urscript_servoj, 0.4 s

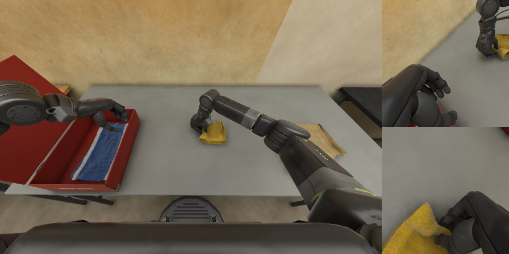R joints 63 18 -72 73 70 -79 -38, 488 -63 17, -1 -41 -91, 3 91 -41, 6, tips 15 28 125, 21 49 125, 3 49 126, -12 48 122, -27 49 109. L joints 92 88 -85 133 86 -52 27, 363 258 243, 1 -20 -98, -91 41 -9, 32, tips 15 -23 124, 21 -70 126, 4 -70 125, -13 -70 122, -28 -72 110. Torso joints 318. Base. Head 0 52. Camera 77 2 601, 60 0 -80, 0 -100 0
servoj([1.0964, 0.3113, -1.2653, 1.2721, 1.2184, -1.3743, -0.6629]) # right
rq_move(239) # right
set_thumb([0.015, 0.028, 0.125]) # right
set_index([0.021, 0.049, 0.125]) # right
set_middle([0.003, 0.049, 0.126]) # right
set_ring([-0.012, 0.048, 0.122]) # right
set_little([-0.027, 0.049, 0.109]) # right
servoj([1.5979, 1.5430, -1.4757, 2.3297, 1.4978, -0.9023, 0.4639]) # left
rq_move(170) # left
set_thumb([0.015, -0.023, 0.124]) # left
set_index([0.021, -0.070, 0.126]) # left
set_middle([0.004, -0.070, 0.125]) # left
set_ring([-0.013, -0.070, 0.122]) # left
set_little([-0.028, -0.072, 0.110]) # left
set_torso([0.318])
set_base([0.000, 0.000, 0.0000])
set_head([0.0011, 0.8995])

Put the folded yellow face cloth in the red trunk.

servoj([1.1360, 0.3343, -1.2729, 1.3180, 1.2464, -1.4086, -0.6342]) # right
rq_move(254) # right
set_thumb([0.021, 0.075, 0.102]) # right
set_index([0.018, 0.025, 0.112]) # right
set_middle([0.006, 0.036, 0.118]) # right
set_ring([-0.012, 0.047, 0.121]) # right
servoj([1.6001, 1.5430, -1.4738, 2.3302, 1.5000, -0.9048, 0.4641]) # left
set_little([-0.028, -0.072, 0.109]) # left
set_torso([0.317])
set_base([0.000, 0.000, 0.0001])
set_head([0.0008, 0.8979])
